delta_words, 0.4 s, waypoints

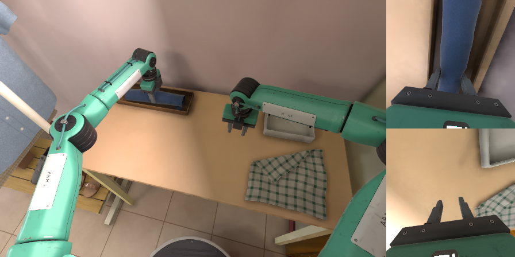R 126 668 417, 0 100 1, 95 0 -31, 41. L -217 717 651, 0 100 -1, 25 1 97, 49. Base. Camera 751, -5 84 54, 100 6 0

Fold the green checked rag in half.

R left 5 up 3 near 2 cw 6 L right 3 up 35 away 9 tipaway 1 cw 1 open 7 B500500500
